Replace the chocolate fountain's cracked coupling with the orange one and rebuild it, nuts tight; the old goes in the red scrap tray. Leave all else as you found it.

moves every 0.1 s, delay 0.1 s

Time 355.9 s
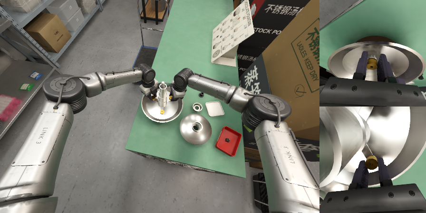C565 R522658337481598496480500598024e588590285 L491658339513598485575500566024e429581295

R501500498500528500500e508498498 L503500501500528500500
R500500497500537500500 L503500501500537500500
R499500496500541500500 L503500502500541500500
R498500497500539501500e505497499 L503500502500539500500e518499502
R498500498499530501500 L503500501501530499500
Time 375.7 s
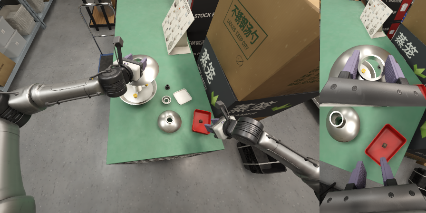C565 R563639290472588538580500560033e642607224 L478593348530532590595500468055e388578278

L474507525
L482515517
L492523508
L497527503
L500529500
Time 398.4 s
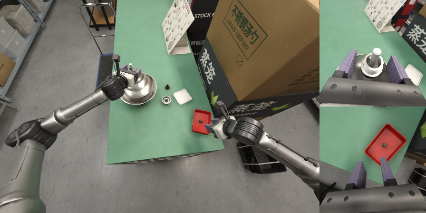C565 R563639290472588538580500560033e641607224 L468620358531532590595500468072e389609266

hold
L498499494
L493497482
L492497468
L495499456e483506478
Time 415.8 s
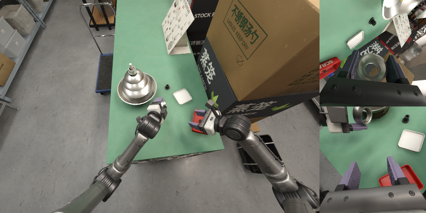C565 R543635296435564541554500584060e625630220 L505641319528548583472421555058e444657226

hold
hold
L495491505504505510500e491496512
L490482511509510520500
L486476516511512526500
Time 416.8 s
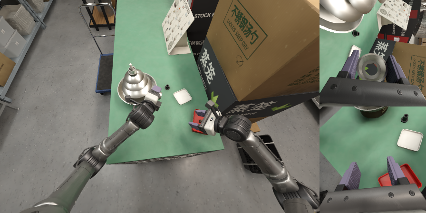C565 R543635296436564542554499584060e626630220 L497626328525542587537413532058e426647247

L487475515512513528500
L487475515512513528500
L486475515512514528500
L486475515511514528500
L486475516511513527500
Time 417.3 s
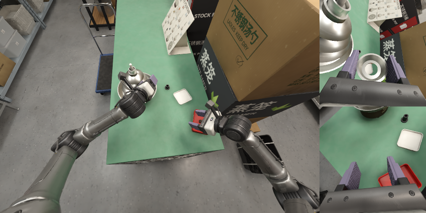C565 R543635296436564542554499584060e626630219 L489613336526537589581441501058e410630263

L487475516511513527500
L486476517511513527500e477465514
L483477518511512526500
L481482520509510520500
L480487522506507514500
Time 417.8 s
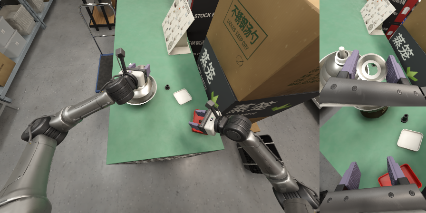C565 R543635296436564542554499584060e626630220 L481600345529533590596489473058e397611272

L480494523503504508500
L480498523502502504500
L480501522
L481504520
L488512513
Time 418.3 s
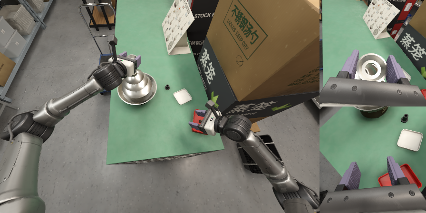C565 R543635296436564542554499584060e626630220 L470598357530532590595500468058e390602272

L495520505
L500523500
L501520499
L500512500
hold
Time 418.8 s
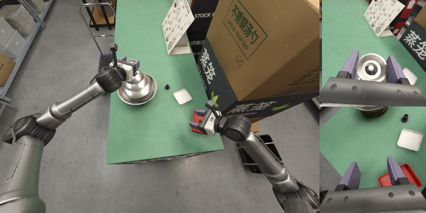C565 R543635296436564542554499584060e626630220 L468608359530532590595500468058e390605269

L500500500
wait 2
L500503500
L500506500
L500507500
L500506500
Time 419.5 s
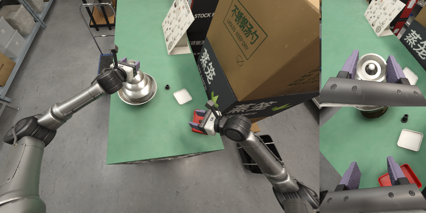C565 R543635296436564542554499584060e626630220 L468610359531532590595500468058e390606269

hold
L500501500
hold
hold
L500504500
L500507500
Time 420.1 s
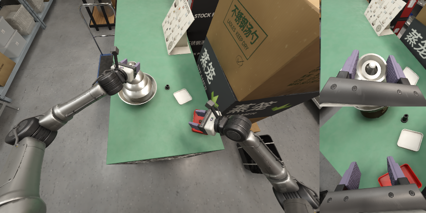C565 R543635296436564542554499584060e626630220 L468611359530532590595500468058e390607268

L500506500
hold
hold
L500503500499500500514
hold
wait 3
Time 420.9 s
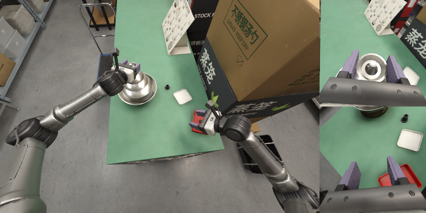C565 R543635296436564542554499584060e626630220 L468613359531532590595500468058e390608268

hold
hold
hold
L498498493
L494497482
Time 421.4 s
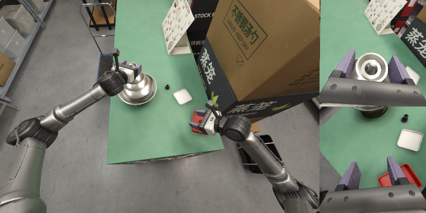C565 R543635296436564542554499584060e626630220 L468613359531533589595500468072e390608268

L493498470
L497499460500499500500
L515505464500498500500e503517490
L539514478500497500500
L558521491500496500500
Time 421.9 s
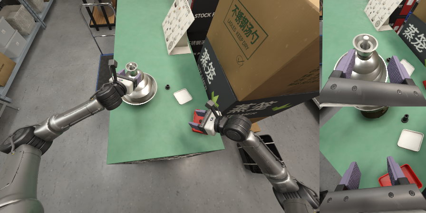C565 R543635296436564542554500584060e626630220 L471614343529533590595500470072e386611262

L564522496500495500500
L563523497500495500500
L561525498500495500500
L556529505500494500500
L547535517500493500500
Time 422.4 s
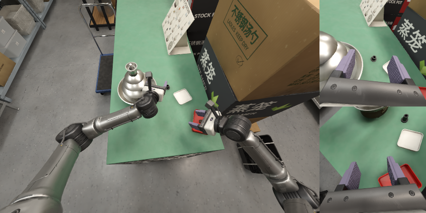C565 R543635296436564542554499584060e626630220 L503627342521533592598500478072e415626270

L532542530500492500500
L516545540500491500500
L505545540500493500500
L501543534500495500500
L500538524
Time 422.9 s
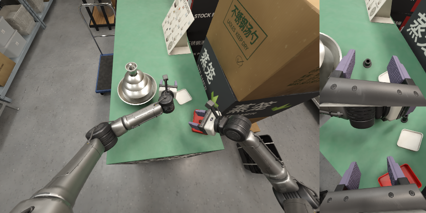C565 R543635296436564542554499584060e626630220 L515649359508533594600500492072e441630272

L500530516
L499520509
L498509504
hold
hold
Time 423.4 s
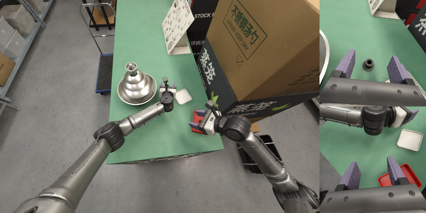C565 R543635296436564542554499584060e626630220 L515660365507533594600500493072e449630272

L499500501
L500504504500500500467
L500509508
L500513511
L500515512
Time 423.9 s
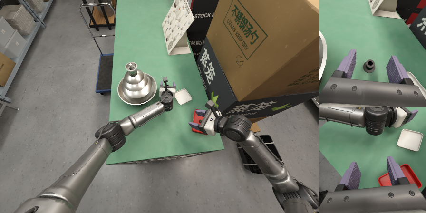C565 R543635296436564542554499584060e626630220 L515663368507533594600500493064e451630272

L501515510
L501512507
L500507504
L499503502
L500501501
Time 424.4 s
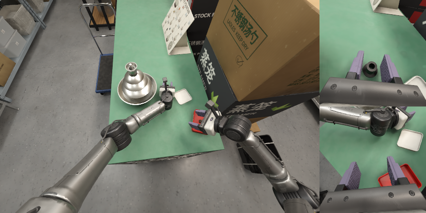C565 R543635296436564542554499584060e626630220 L515669372507533594600500493039e457628273

hold
hold
L499500500500500501461
L499500500
hold
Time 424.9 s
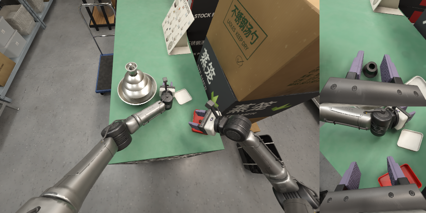C565 R543635296436564542554499584060e626630220 L515669372506533594600501493039e458627273

hold
hold
hold
hold
hold
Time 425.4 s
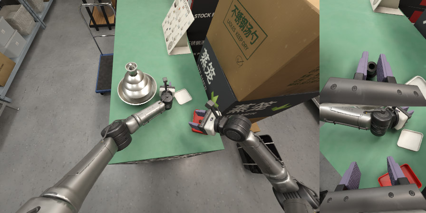C565 R543635296436564542554499584060e626630220 L515669372506533594600501493022e458627273

L500493500
L500481500
L500465501
L500450501
L496440500
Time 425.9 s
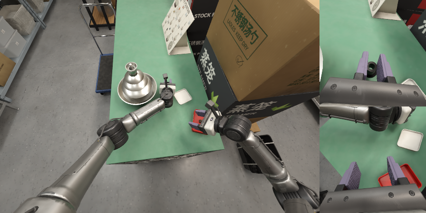C565 R543635296436564542554499584060e626630220 L515658372506533594600501493022e454627274

L488437498500502499500
L479438495500504499500
L470440493500505500500
L465442492500506500500
L462444491500507500500
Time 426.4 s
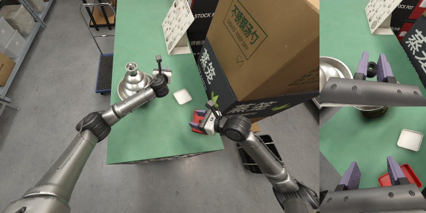C565 R543635296436564542554499584060e626630219 L505626369512533594599500487022e435620279

L462445491500507500500
L462445491500507500500
L461452490500507500500
L458465490500506500500
L458480490500505500500
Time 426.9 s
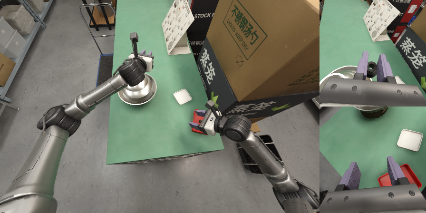C565 R543635296436564542554499584060e626630219 L485599363524533591597500475022e410607280

L459491490500505500500
L466500491500504500500
L476507494500503500500
L487508497
L495505499
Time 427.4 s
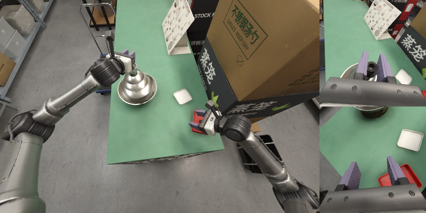C565 R543635296436564542554500584060e626630220 L468597358530533589595500468022e390602272

L499501500
hold
hold
L499503500
L498506499
L499508499
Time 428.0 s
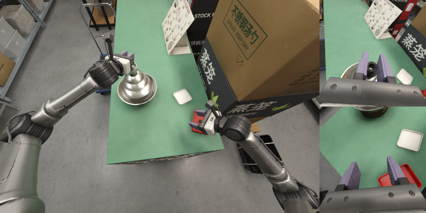C565 R543635296436564542554499584060e626630220 L467598358530533589595500468022e389602271

L500507500
hold
L500502500
hold
hold
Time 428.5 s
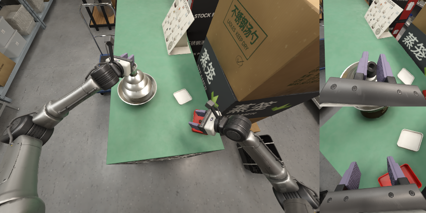C565 R543635296436564542554499584060e626630220 L467601358530533589595500468022e389603270

L500507500
L500515500
L500517500e502512494
L500512500
L500506500
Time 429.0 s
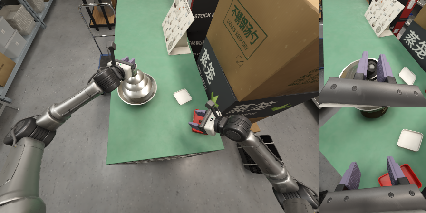C565 R543635296436564542554499584060e626630220 L467606358530533589595500468022e389606268

hold
hold
hold
L500502500500500499538
hold
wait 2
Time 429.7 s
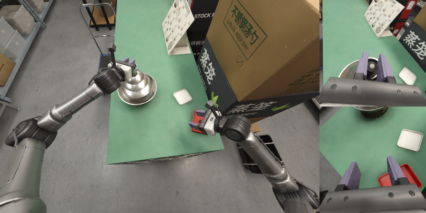C565 R543635296436564542554499584060e626630219 L467607358531532590595500468022e390608267

hold
hold
hold
hold
hold
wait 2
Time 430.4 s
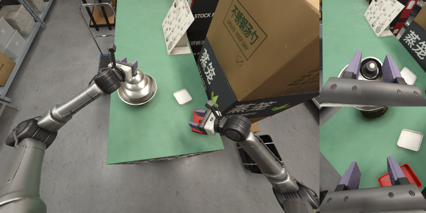C565 R543635296436564542554499584060e626630219 L467607358531532590595500468051e390608267

hold
L498496495
L495489486
L490484472
L484484457
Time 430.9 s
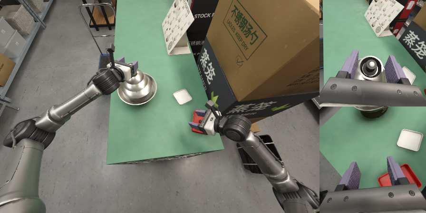C565 R543635296436564542554499584060e626630219 L466605355531532590595500468060e388607266

L480486446
L478489441
L481492447
L486494460
L492496476
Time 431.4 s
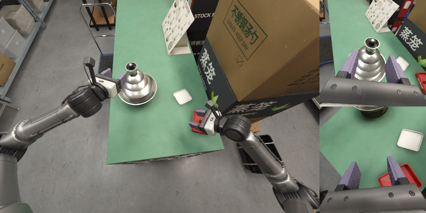C565 R543635296436564542554500584060e626630219 L457598329531532590595500468060e372601252

L497498490
hold
hold
hold
hold
